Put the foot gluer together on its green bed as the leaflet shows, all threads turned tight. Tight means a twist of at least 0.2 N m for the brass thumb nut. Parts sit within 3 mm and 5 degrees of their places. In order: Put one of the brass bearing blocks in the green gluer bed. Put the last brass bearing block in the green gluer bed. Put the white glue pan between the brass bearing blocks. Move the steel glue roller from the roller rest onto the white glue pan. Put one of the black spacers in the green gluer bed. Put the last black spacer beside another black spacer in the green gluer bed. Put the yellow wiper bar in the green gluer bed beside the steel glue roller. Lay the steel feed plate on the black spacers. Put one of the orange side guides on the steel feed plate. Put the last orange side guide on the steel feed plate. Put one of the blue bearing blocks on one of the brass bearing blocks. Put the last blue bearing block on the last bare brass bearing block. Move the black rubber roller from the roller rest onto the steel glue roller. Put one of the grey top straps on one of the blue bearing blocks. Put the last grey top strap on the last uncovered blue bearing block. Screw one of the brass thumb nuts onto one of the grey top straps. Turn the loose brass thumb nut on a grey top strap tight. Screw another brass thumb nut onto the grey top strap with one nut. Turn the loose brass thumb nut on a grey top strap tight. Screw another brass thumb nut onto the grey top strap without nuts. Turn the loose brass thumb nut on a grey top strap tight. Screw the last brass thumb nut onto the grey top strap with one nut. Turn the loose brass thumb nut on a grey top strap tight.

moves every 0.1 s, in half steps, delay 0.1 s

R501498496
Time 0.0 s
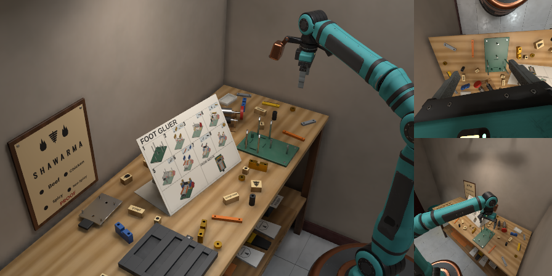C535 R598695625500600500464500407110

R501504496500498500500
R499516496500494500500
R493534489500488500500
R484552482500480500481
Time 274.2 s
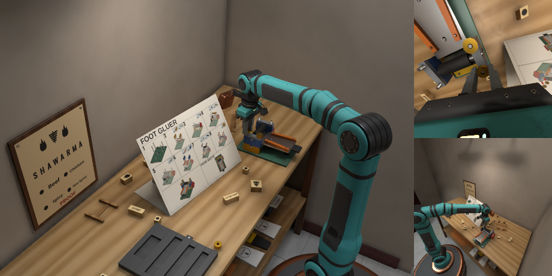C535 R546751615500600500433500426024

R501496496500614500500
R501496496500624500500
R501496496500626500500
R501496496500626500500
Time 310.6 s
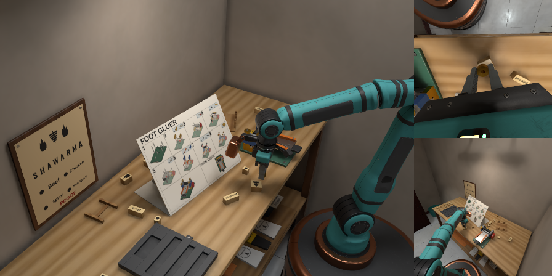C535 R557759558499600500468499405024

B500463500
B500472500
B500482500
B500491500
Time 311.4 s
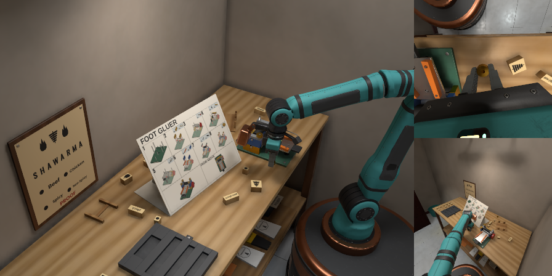C535 R567759574500600500468500405024

R503492510500496500500
R505488523500492500500
R506478543500482502500
R508472558500472502500
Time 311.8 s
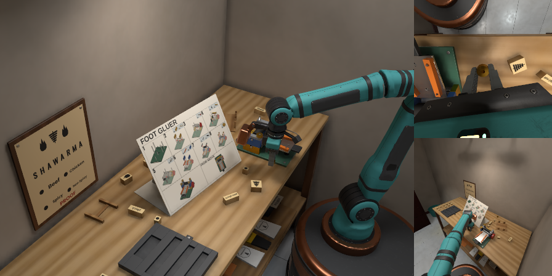C535 R567759575500600500470500404024

R510464576500456500500
R510458588502442500500
R511454596502432500500
R511456596502428500500
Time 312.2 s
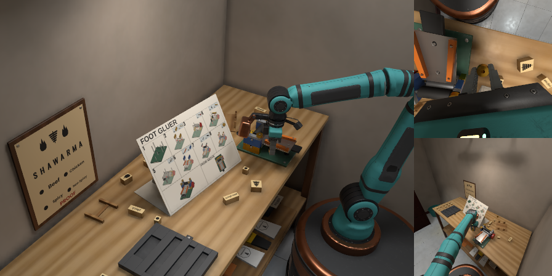C535 R568753588499600499495499400024

R511456592502426500500
R511458592502426498500
R511460594502426498500
R511462596502426500500
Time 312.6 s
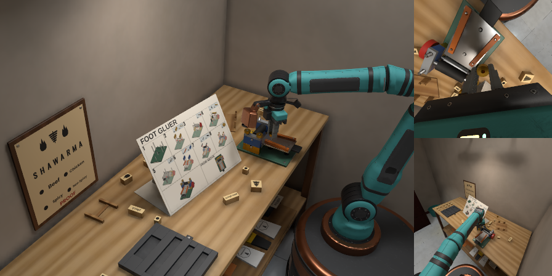C535 R570745605499600499540499408024

R511470596502432500500
R509478592504440501500
R509494580502454498500
R508508562502466498500
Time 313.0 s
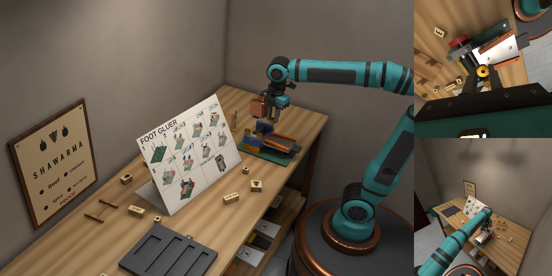C535 R571740624499600500577500436024

R505520539502478500500
R503522519502486500500
R501514506500492500500
R502504500500496500500
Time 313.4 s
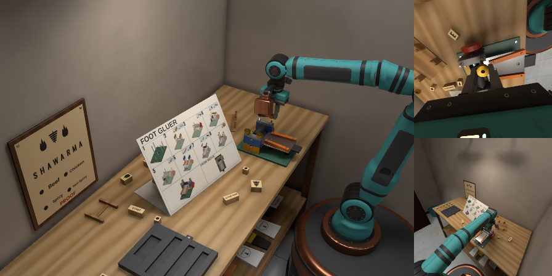C535 R572743631500600500585500447024

hold
R502498498
hold
hold
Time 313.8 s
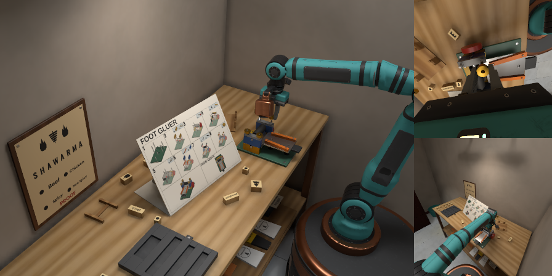C535 R572744631500600500586500448024

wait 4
R502498500
R504500503
R505502505
R505504507
R505504507
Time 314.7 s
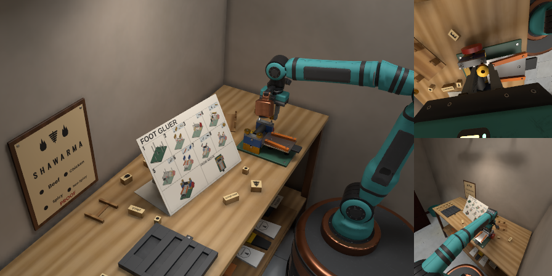C535 R572744632500600500586500448024

R505504507
R505506505
R504508503
R502510500
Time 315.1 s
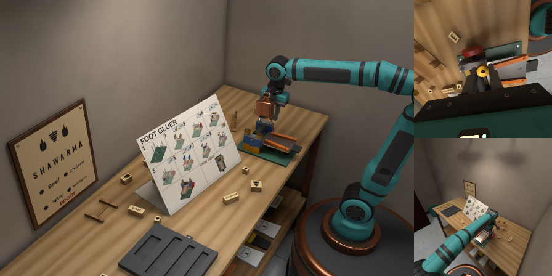C535 R573745633500600500586500448024

R502510500
R502510500
R502510500
R502512500
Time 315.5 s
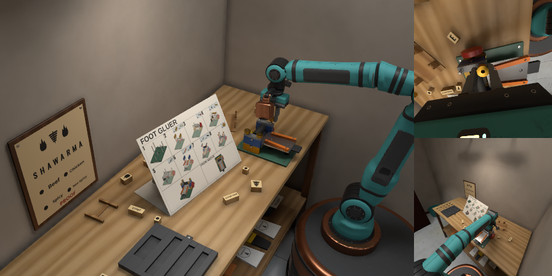C535 R573747633500600500586500448024

R502512500
R502510498
hold
hold
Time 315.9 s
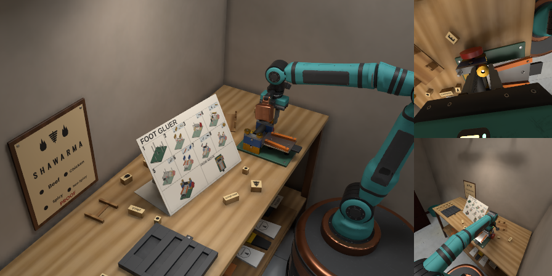C535 R573750633500600500586500448025

R502500500500542500500
R502500500500586500500
R502500500500616500500
R502500500500624500500
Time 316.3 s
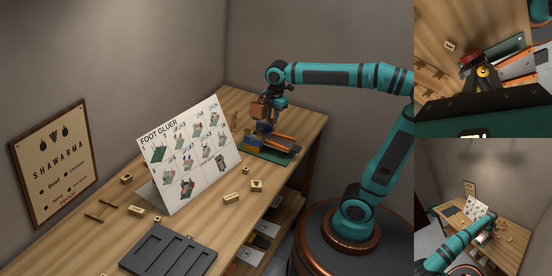C535 R573750633500600500565500424024

R502500500500624500500
R502500500500624500500
R502500498500624500500
R502500498500624500500
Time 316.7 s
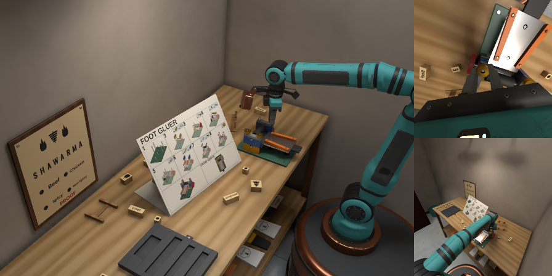C535 R573750633500600500483500401024

R502500498500624500500
R502500498500624500500
R502498498500624500500
R502498498500624500500
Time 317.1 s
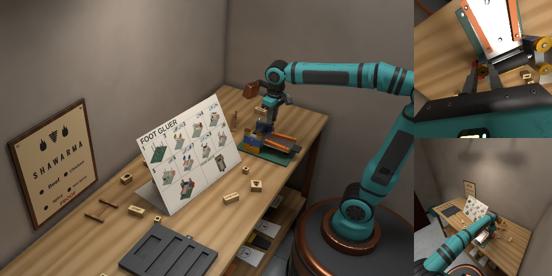C535 R573750633500600500425500434024

R502498498500624500500
R502498498500624500500
R502498498500624500500
R502498498500624500500
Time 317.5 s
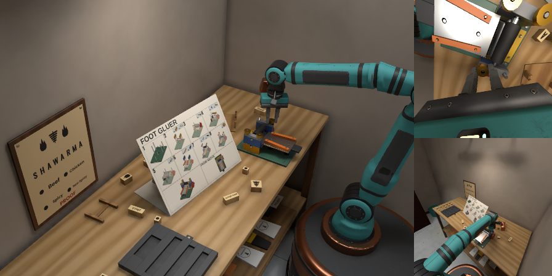C535 R573750633500600500400500507024

R502498498500624500500
R502498498500624500500
R500498498500624500500
R500498498500624500500
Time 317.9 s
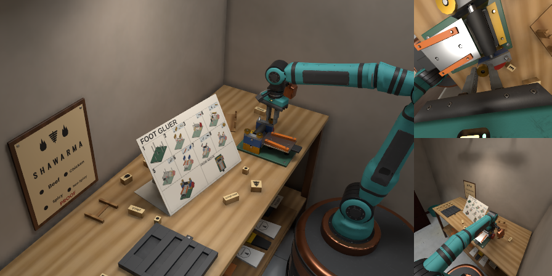C535 R573750633500600500434500575024

R500498498500624500500
R500498498500616500500
R500498498500580500500
hold
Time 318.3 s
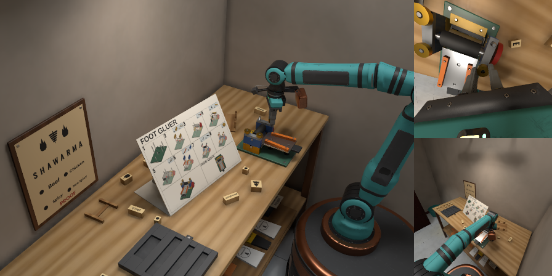C535 R573750633500600500502500600024

hold
R500498500500502500500
hold
hold
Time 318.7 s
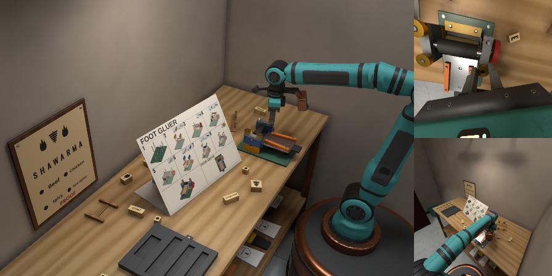C535 R573750633500600500512500599024

R500498500500498500512
hold
hold
R502498498
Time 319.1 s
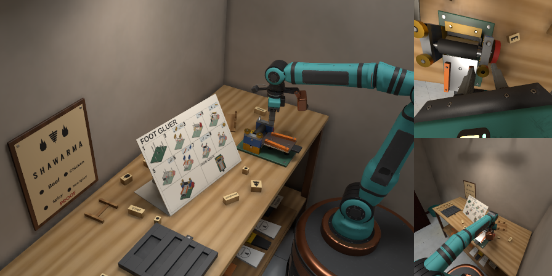C535 R573750633500600500512500599036

R502498498502492500500
R502498498502454500500
R502498498500412500500
R502498500500382500500
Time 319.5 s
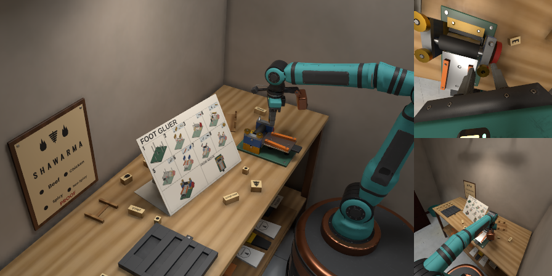C535 R573750633500600500496500600036

R502498500500372500500
R502498498500370500500
R502498498500368500500
R502498498500368500500
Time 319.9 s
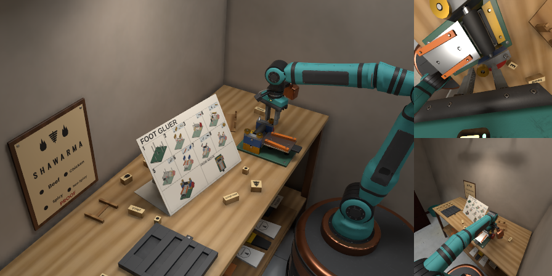C535 R573750633500600500419500559036

R502498500500368500500
R502498500500370500500
R500498498500370502500
R502498498500370502500
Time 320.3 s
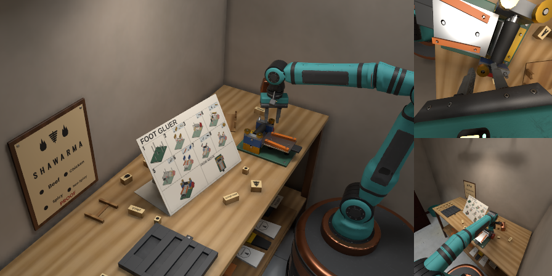C535 R573750633501600500400501491036

R502498498500370502500
R502498500500370500500
R502498500500370500500
R502498500500368500500
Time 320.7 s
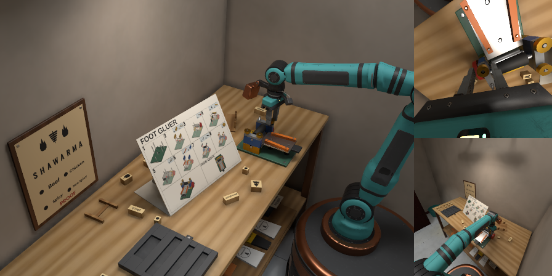C535 R573750633501600500448500415036

R502498498500368502500
R500498498500370500500
R500498498500370500500
R500498500500370500500
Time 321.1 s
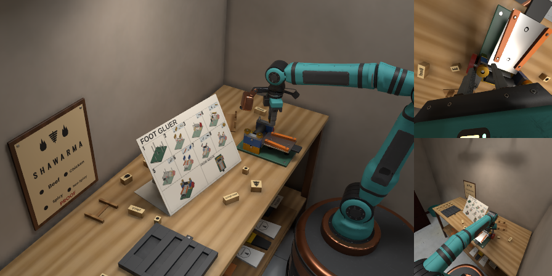C535 R573750633500600501517501401036

R502498500498368500500
R502498500498370500500
R502498500500370500500
R502498500500370500500
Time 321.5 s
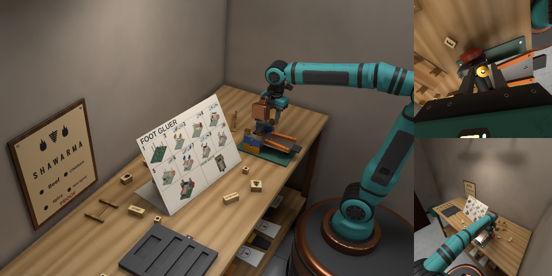C535 R573750633500600500584500446036

R502498498500370500500
R502498498500370498500
R502498498500374498500
R500500500500398500500
